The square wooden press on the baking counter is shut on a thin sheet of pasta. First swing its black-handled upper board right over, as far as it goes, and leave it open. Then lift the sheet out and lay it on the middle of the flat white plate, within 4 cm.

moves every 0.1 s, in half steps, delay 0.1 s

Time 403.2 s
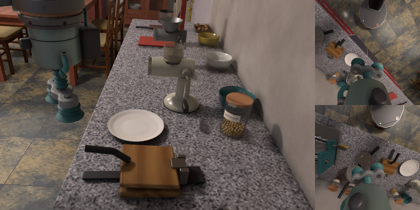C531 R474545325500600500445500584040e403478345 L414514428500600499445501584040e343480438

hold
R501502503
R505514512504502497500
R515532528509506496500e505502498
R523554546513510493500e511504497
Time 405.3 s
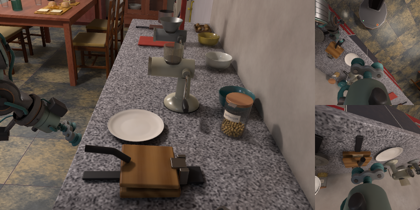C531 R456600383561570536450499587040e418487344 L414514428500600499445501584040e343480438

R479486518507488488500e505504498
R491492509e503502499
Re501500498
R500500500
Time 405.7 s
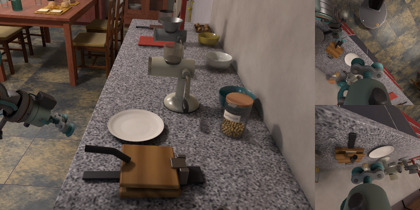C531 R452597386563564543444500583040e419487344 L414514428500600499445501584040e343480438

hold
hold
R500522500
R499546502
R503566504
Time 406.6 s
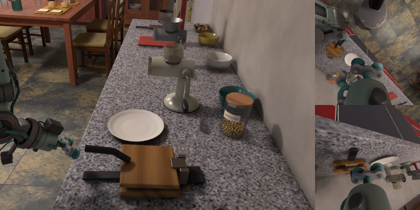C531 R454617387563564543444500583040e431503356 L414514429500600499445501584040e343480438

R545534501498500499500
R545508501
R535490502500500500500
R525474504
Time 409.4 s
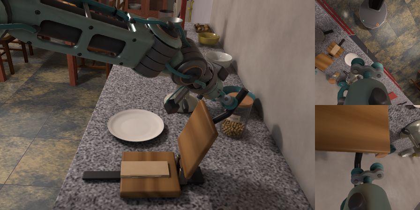C531 R544576393560564548437500578040e447516333 L414514428500600499445501584040e343480438

hold
hold
R504502497
R499502497
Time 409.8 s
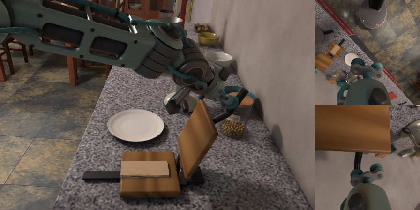C531 R545576393560564548437501578040e447517334 L414514428500600499445501584040e343480438

R483498498497498501500
R462494496494494503500
R442494494486484506500
R431496493478478507500
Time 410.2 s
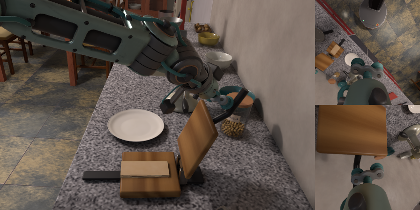C531 R540576392557567548434502575040e445513333 L414514428500600499445500584040e344480438

R426502491476474508500
R427510489475472509500e474462493
R430520488474472511500
R430528486474474511500
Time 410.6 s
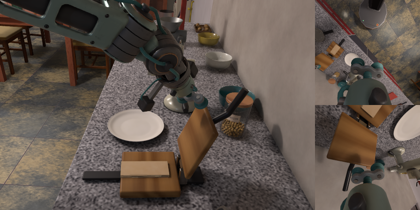C531 R524577390544578545421511560040e439504331 L414514428500600499445501584040e343480438

R432534487473474508500
R439538488473472508500
R445548489475472509500
R452554488475474509500
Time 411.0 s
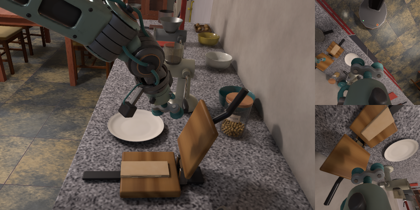C531 R510585387531588536410516540040e435499335 L414514428500600499445501584040e343480438

R458560489475474509500
R466566491475472509500
R472568492473472508500
R480572496473474508500
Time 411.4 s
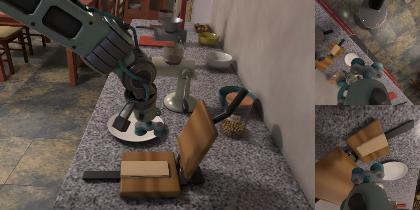C531 R502599385519595523403515517040e435501342 L414514428500600499445500584040e343480438

R488572498476474508500
R492570498477476509500
R498558499483482507500
R502544501489490503500
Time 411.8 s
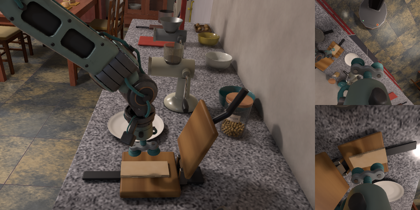C531 R499614385510599508401510497040e437511354 L414514428500600499445501584040e343480438

R499524502496494500500
R498508499
R498500499
hold
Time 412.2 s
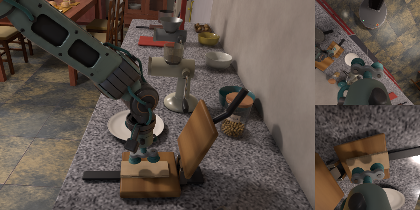C531 R499619385509599506401510492040e439516357 L414514428500600499445501584040e343480438

R500502500
R501516503
R503530504
R504532505
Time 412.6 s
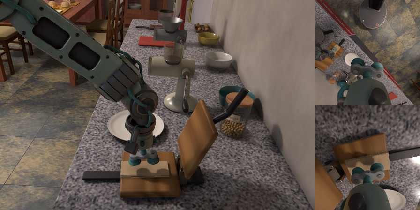C531 R499621385509599505401510493040e439517357 L414514428500600499445501584040e343480438

R504530505
R503522504
R502514501500500500460
R500508500
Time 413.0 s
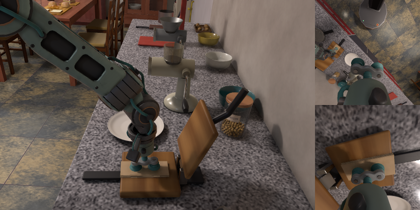C531 R500627386509599506401510493040e441522359 L414514428500600499445501584040e343480438

hold
hold
hold
hold
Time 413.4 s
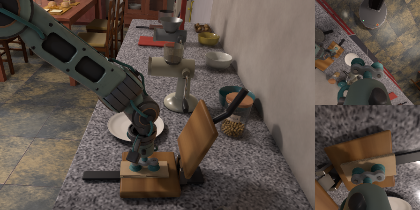C531 R500628386509599505401509493000e441523359 L414514428500600499445501584040e343480438

hold
R500480504
R499458511
R495444531501498498500
R491442556500494500500
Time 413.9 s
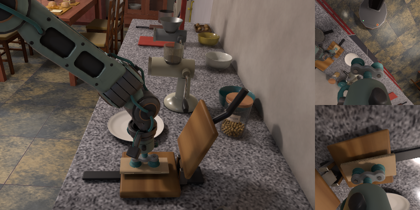C531 R500624387509599505401509493000e440520359 L414514428500600499445500584040e343480438

R487454581500488500500
R485474598501484498500
R484490607501482498500
R484502607500482500500
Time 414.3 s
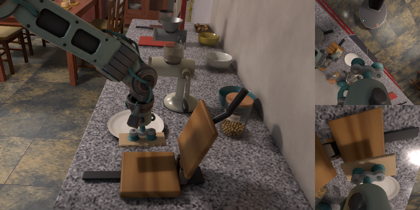C531 R497614403509599506402509485000e435518365 L414514428500600499445501584040e343480438

R483510606501482498500
R484518604503482499500
R484528600503482499500
R485538589503484499500
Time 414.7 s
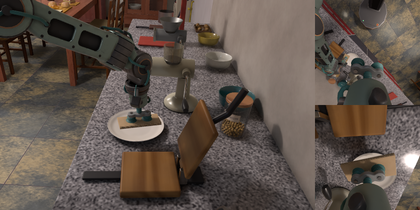C531 R493616426507600506405509471000e433530376 L414514428500600499445500584040e343480438

R491544561503490499500
R496542534501494498500
R499524511
R499508502
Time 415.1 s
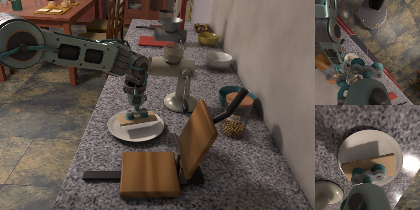C531 R491624441507600507408509463000e432547382 L414514429500600499445501584040e343480438

R501500498503500499500
hold
hold
hold
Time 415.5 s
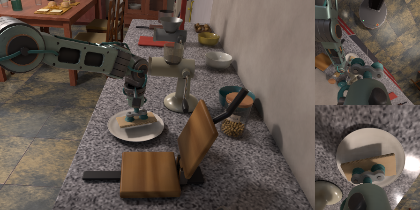C531 R491625441507599508408509463000e432548382 L414514428500600499445501584040e343480438

hold
R499512502
R499526502501500498500
R501530503
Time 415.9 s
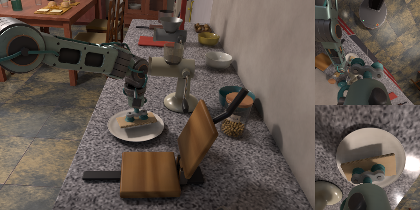C531 R491626441507599508408509463000e432549383 L414514428500600499445501584040e343480438

R501524503
R500518500
R500512500
hold
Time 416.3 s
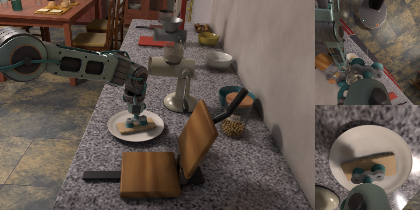C531 R491632441507599508408510463000e432553383 L414514428500600499445501584040e343480438

hold
hold
R502506501500500500530
R502504501
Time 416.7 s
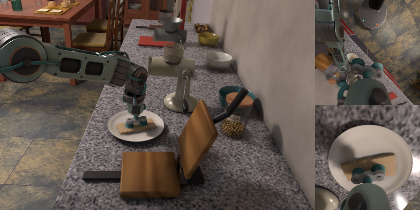C531 R491632441507599507408510463000e432554383 L414514428500600499445501584040e343480438

hold
hold
hold
hold
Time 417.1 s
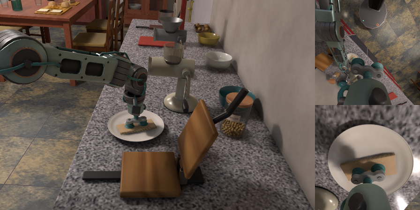C531 R491632441507599507408510463040e432554383 L414514428500600499445501584040e343480438

hold
R500492500
R498480499
R497460496
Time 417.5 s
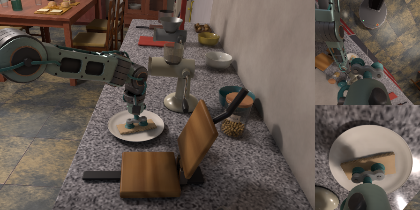C531 R491631441507599507408510463040e432554383 L414514428500600499445501584040e343480438

R493440492
R483424484
R475414475
R468418467
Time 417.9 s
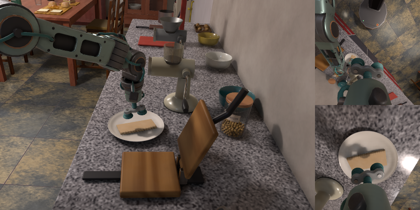C531 R488618439508599508408510463040e431539382 L414514428500600499445501584040e343480438

R465428464
R469448468
R477466475e484448478
R487484486
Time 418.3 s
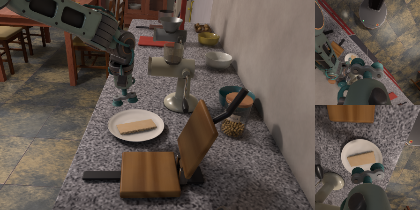C531 R481604432508599508408510463040e424519378 L414514428500600499445501584040e343480438

hold
hold
hold
hold
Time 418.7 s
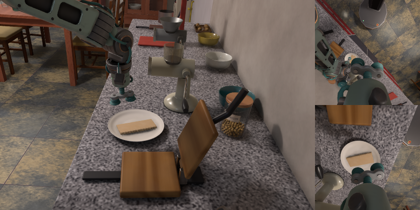C531 R480603430507599508408510463040e424515377 L414514428500600499445501584040e343480438

hold
hold
hold
hold
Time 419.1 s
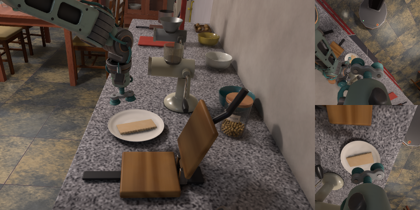C531 R480603430507599507408510463040e424515377 L414514428500600499445501584040e343480438

hold
hold
hold
hold
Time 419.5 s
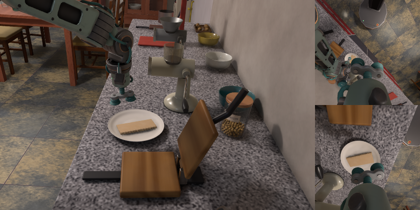C531 R481603430507599507408510463040e424515377 L414514428500600499445501584040e343480438

done
